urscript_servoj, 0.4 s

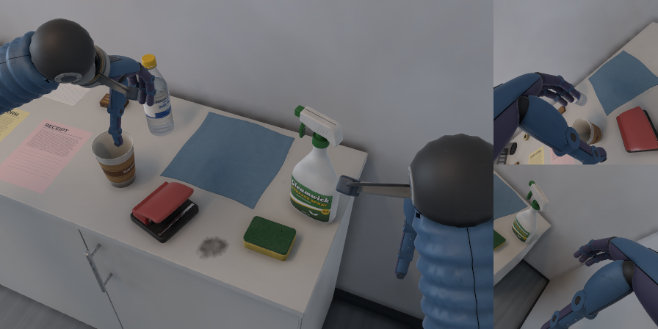R joints 25 43 3 127 45 -106 23, 592 -428 338, 0 0 -100, 100 0 0, 116, tips 15 -27 139, 23 111 142, 6 111 142, -11 111 137. L joints 55 30 -52 116 31 -104 62, 686 84 273, 0 0 -100, -100 -9 0, 96, tips 15 13 141, 23 -97 142, 6 -98 142, -10 -98 137. Torso joints 422. Camera 138 -399 917, 61 28 -74, 41 -91 -2
servoj([0.4406, 0.7493, 0.0444, 2.2123, 0.7782, -1.8537, 0.4088]) # right
rq_move(0) # right
set_thumb([0.015, -0.027, 0.139]) # right
set_index([0.023, 0.111, 0.142]) # right
set_middle([0.006, 0.111, 0.142]) # right
set_ring([-0.011, 0.111, 0.137]) # right
servoj([0.9548, 0.5275, -0.9066, 2.0280, 0.5349, -1.8074, 1.0799]) # left
rq_move(44) # left
set_thumb([0.015, 0.013, 0.141]) # left
set_index([0.023, -0.097, 0.142]) # left
set_middle([0.006, -0.098, 0.142]) # left
set_ring([-0.010, -0.098, 0.137]) # left
set_torso([0.422])

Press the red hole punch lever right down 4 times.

servoj([0.9199, 0.4891, -0.9585, 2.0063, 0.4589, -1.8119, 1.1659]) # left
rq_move(76) # left
set_thumb([0.015, 0.007, 0.141]) # left
set_index([0.023, -0.089, 0.142]) # left
set_middle([0.006, -0.089, 0.142]) # left
set_ring([-0.010, -0.090, 0.137]) # left
